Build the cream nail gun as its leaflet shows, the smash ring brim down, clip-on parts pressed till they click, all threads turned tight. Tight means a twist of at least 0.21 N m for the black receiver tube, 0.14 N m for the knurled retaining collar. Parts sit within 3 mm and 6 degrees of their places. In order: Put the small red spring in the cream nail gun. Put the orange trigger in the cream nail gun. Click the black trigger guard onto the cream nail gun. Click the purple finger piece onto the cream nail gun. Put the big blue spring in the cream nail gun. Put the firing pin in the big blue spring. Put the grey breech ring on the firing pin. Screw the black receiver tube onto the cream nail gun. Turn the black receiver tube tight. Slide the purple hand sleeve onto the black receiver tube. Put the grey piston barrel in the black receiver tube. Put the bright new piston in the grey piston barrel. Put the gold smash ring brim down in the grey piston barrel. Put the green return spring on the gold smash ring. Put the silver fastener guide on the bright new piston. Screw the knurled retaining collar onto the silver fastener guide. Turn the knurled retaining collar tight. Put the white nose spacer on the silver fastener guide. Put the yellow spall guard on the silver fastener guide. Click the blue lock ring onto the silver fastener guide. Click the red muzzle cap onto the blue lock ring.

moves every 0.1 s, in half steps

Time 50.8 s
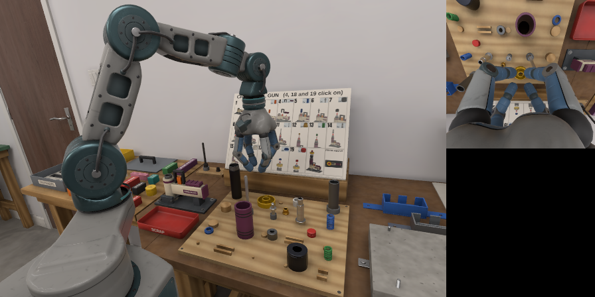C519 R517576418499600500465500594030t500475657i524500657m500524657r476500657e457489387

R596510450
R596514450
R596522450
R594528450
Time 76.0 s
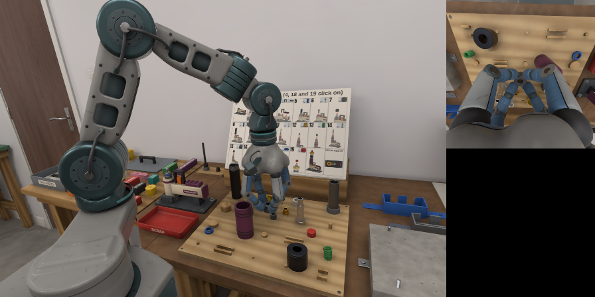C519 R516589394500600500465500594021t500480657i519500657m500520657r479500658e455487379

R446424545
R434440557501502502500
R426454563
R422466566
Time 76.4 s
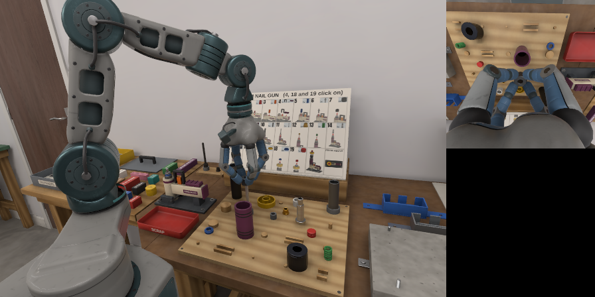C519 R503575405500600500466500594021t500481657i519500657m500520658r479500658e441484379

R420472566
R419476569
R419478569500500500500
R419480569
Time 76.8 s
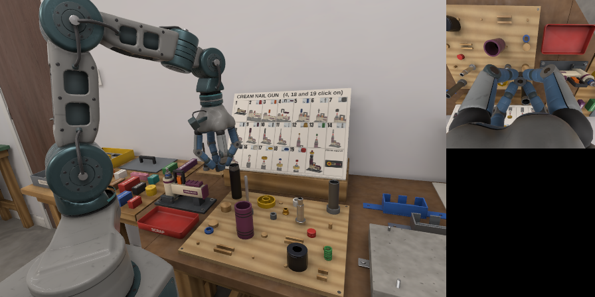C519 R486570419500600500466501594021t500481657i519500657m500520658r479500658e431483378

R421480568
R421480568e469506508
R419482569
R416484567
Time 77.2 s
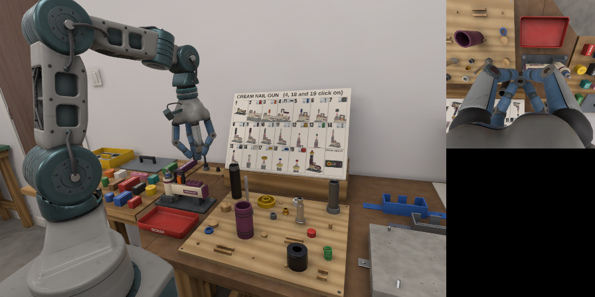C519 R469566434501600499466501594021t500481657i519500657m500520658r479500658e424484380

R421486568
R421488568i490501495m501486493r514501493
R419490569i490501495m501486493r514501493
R426494563i490501495m501486493r514501493
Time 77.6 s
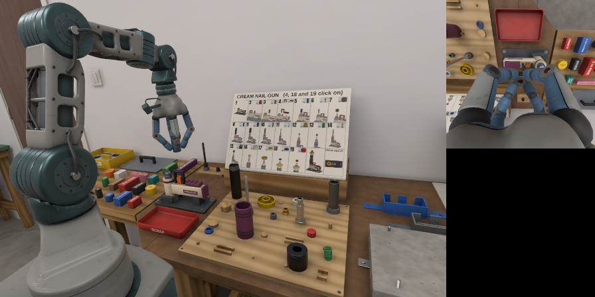C519 R451563448501600499466501594021t500481657i519500657m500520657r479500658e420485385

R436500556502502501500i490501496m501486494r513501494
R450508544i490501496m501486494r513501494
R464516530i490501496m502486494r513501494
R480522518i490501495m502486493r513501493
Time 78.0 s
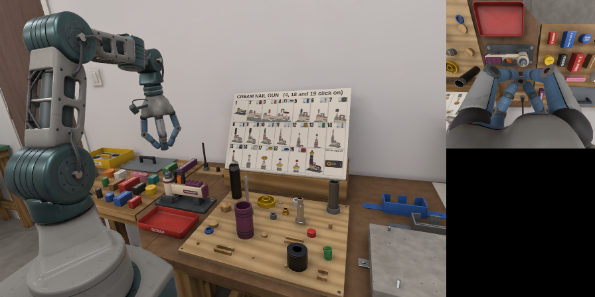C519 R440565458500600500467500594021t500481657i519500657m500520658r479500658e419487390

R491524506i490501495m502486493r513501494
R498520501i490501495m502486493r513501494
Ri490501495m502486493r513501494
R502502499i490501495m502486493r513501494
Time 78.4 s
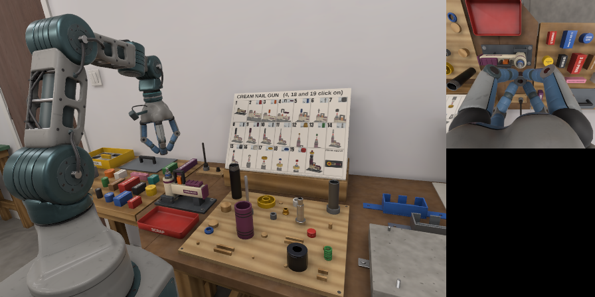C519 R439569459500600500467500594020t500481657i519500657m500520658r479500658e419488391

Ri490501495m502486493r513501494
Ri490501495m502486493r513501494
Ri490501496m502486493r513501494
Ri490501496m502486493r513501494
Ri490501496m502486493r513501494
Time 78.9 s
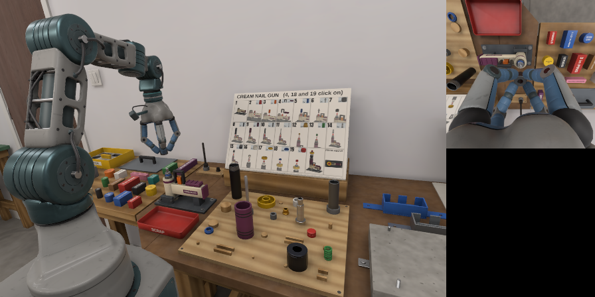C519 R439569459500600500467500594020t500481657i519500657m500520657r479500657e419488391

Ri490501495m502486493r513501494
Ri490501495m502486493r513501494
Ri490501495m502486493r513501494
R500502500i490501495m502486493r513501494
R500518500i490501495m502485493r513501494
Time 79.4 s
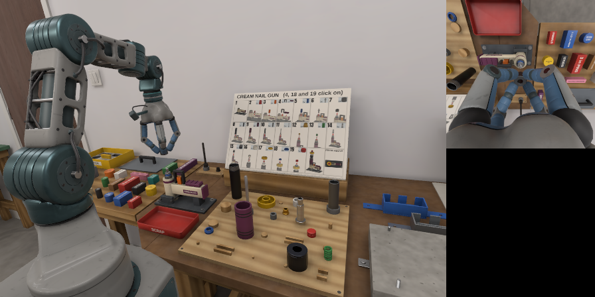C519 R439569459500600500467500594020t500481657i519500657m500520657r479500658e419488391

R500536500i490501495m502485493r513501494
R501546502i490501495m502485492r513501494
R501546502i490501495m502485492r513501494
R500536500i490501495m502485492r513501494
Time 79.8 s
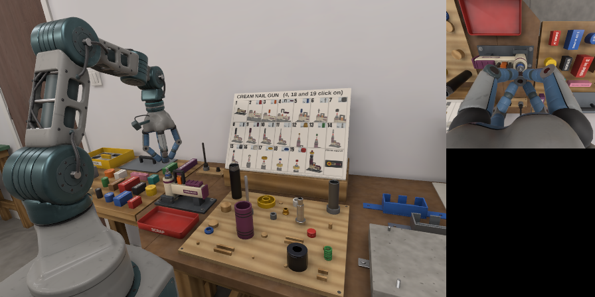C519 R439578459500600500467500594020t500481657i519500657m500520657r479500657e419489394

R500526500i490501495m502485493r513501494
R499520498i490501495m502486493r513501494
R500520500i490502495m502485493r513502494
R502520499i490502495m503485493r513502494e496510507
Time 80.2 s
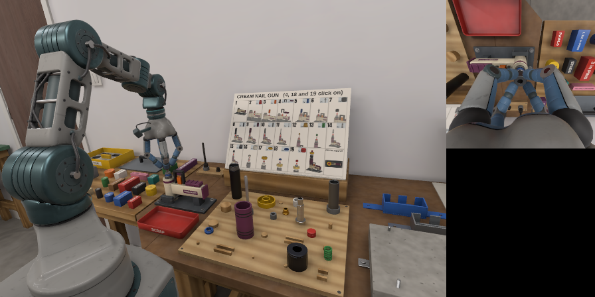C519 R439583459500600500467500594020t500481657i519500657m500520657r479500657e420490395

R502518499i490502496m503485493r513502495
R499510498i490502496m503485493r513502495
Ri490502496m503485493r513502494
R500500500i490502496m503485493r513502494
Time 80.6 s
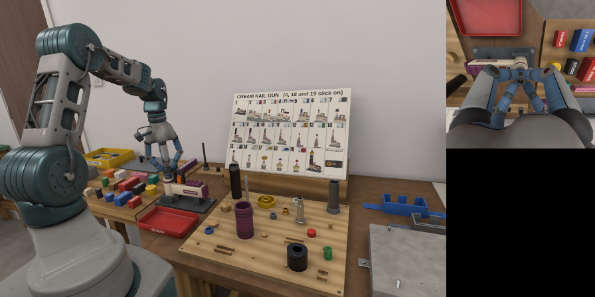C519 R439586459500600500467500594021t500481657i519500657m500520657r479500658e419491396

Ri490502496m503485493r513502494
Ri490502495m503485493r513502494
R500500500t500504498i495501497m501492496r506501497
R500502500t500499500i500500499m500499500r500500499
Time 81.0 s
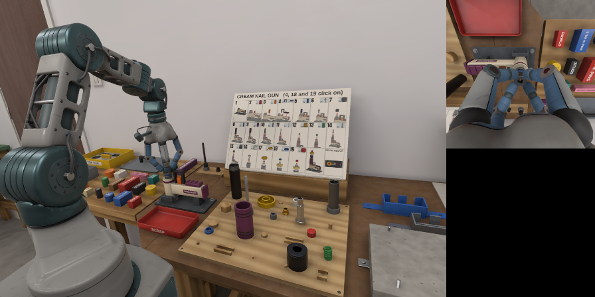C519 R439586459500600500467500594021t500480657i519500657m500520657r479500658e419491396

Rt500498500i502500500m500502500r498500500
Rt500496500i504500500m500504500r496500500
Ri504500500m500504500
Rt500497500i504500500
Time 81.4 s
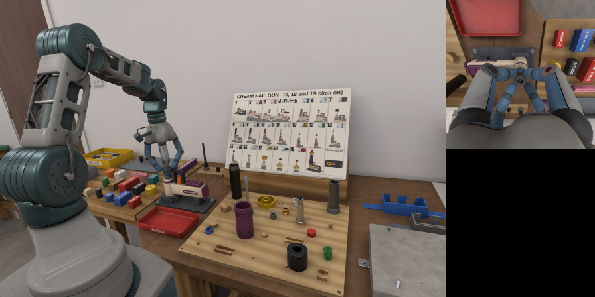C519 R439586459500600500467500594029t500476657i523500657m500524658r475500658e419491396

hold
R502496499
R502480499
R506462498500498500500t500494500i506500500m500506499r495500499
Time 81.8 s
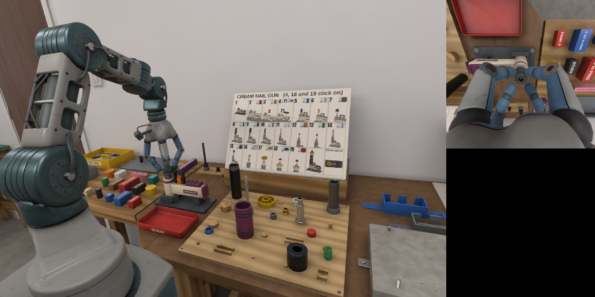C519 R439583459500600500467500594032t500475657i525500657m500526658r474500658e419491395

R520450497500492500500t500492500i508500500m500508499r492500499
R540448494498486501500t500493500m500507500r493500500
R565452489498486501500r496500500
R586458488500484500500
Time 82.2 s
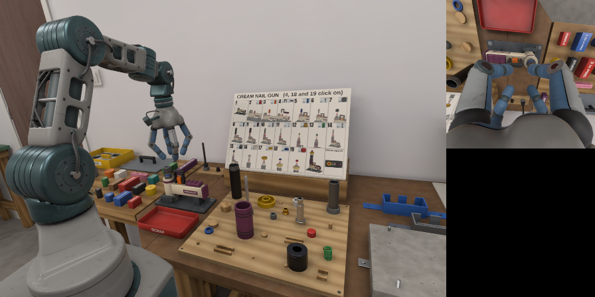C519 R450573457500600500458500591047t500467657i533500657m500533657r467500657e422489393

R597466485500484500500
R601472484500484500500
R604478485500486500500
R603484483500484500500
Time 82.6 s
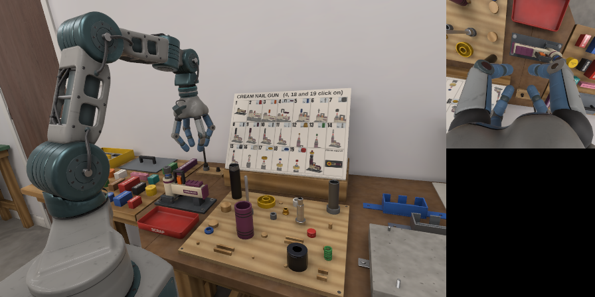C519 R471567454500600501448499585047t500467657i533500657m500533658r467500657e432488393

R603494483500484500500
R602502486499486498500
R592514486499486498500
R577522488500486500500e547518514
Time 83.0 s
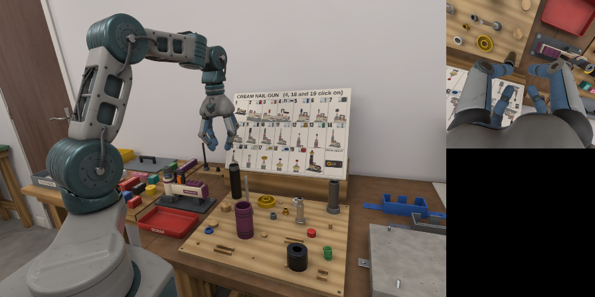C519 R491568451500600500439500579047t500467657i533500657m500533658r467500657e444490396

R556528492500486500500
R534532495499488498500
R514532498499492498500
R504528499
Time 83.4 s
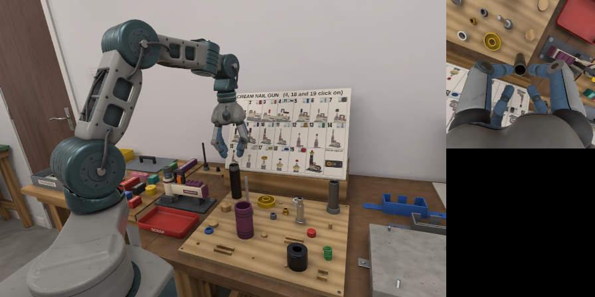C519 R498575450500600500433500574047t500467657i533500657m500533658r467500657e450493399

R502516499
hold
hold
R499514498
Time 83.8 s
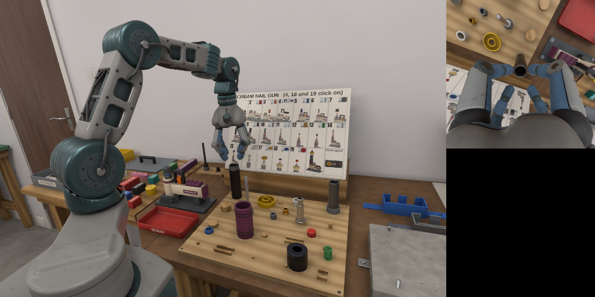C519 R498576450500600500433500574047t500467657i533500657m500533658r467500657e450493399

R501530498
R502542499
R500546500
R500544500
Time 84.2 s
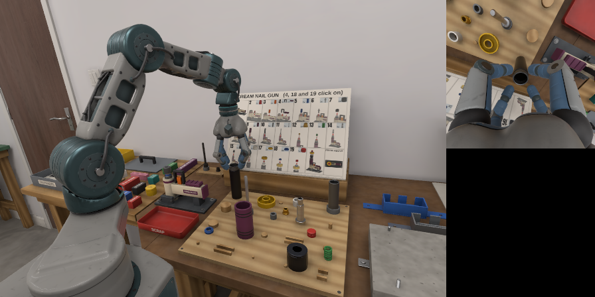C519 R498585450500600500433500574047t500467657i533500657m500533658r467500657e452495400

R500534500t500505500i495500500m500495500r505500500
R500526500
R500520500t500505500m500495500r505500500
Rt500505500i495500500m500495500r505500500
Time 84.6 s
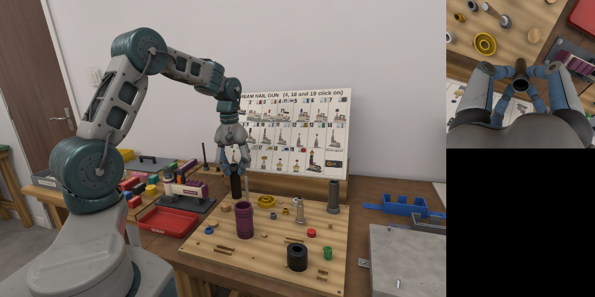C519 R498591450500600500433500574037t500472658i529500657m500528658r471500657e453496402

Rt500505500i495500500m500495500r505500500
R499500498t500505500i495500500m500495500r505500500
Rt500500499i501500500m500500499r502500500
Rt500503498i495500498m500494497r505500498
Rt500507497i490500496m500489495r509500496
Rt500507498m500490496
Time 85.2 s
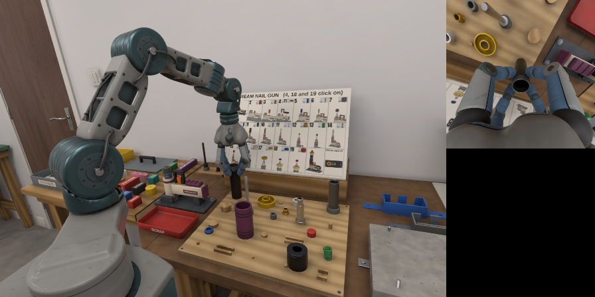C519 R498591450500600500433500574032t500475657i526500658m500526657r475500657e453496402

R500488500t500506498
R500466500
R492436502502496499500m500490496
R480410503502492499500t500507498i489500496m500489496r510500496
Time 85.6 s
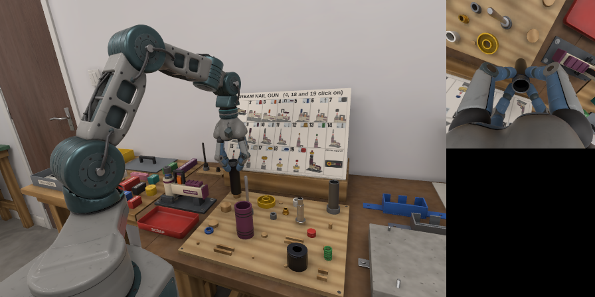C519 R498584450500600500432500574031t500475657i526500658m500526657r475500657e451494400

R464404505500488500500t500508497i488500495m500487495r511500495
R446410508498486501500
R433418511498486501500
R423424512500486500500r511500495e448488485
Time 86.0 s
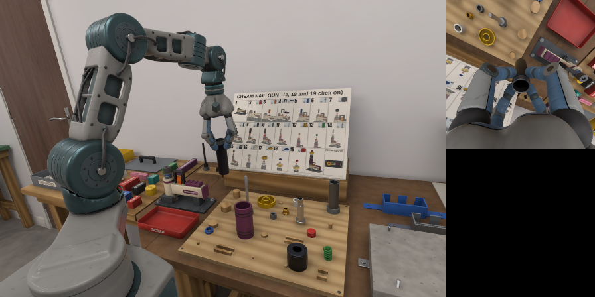C519 R487566451501600500426500567031t500475658i526500658m500525657r475500657e443489395

R416432512501486502500i487500494
R410438513501486502500
R411440515500486500500
R409444516498486501500
